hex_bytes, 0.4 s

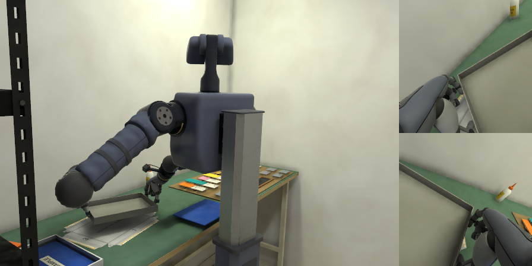R -205 520 1356, -13 99 -8, -54 0 84, 40, tips 14 9 116, 15 84 117, 6 43 75, -10 40 66, -22 39 60. L -436 517 1209, 14 99 9, 52 0 -85, 39, tips 14 -9 116, 14 -84 117, 6 -43 75, -10 -40 67, -22 -39 60. Base. Camera 583, 0 15 99, 100 -3 0

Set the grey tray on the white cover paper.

7EF80780380080080095E8078067F28008008008008008008008008008008008008117EE80880080080098280080080080080080080080080080080080080080080080080082B
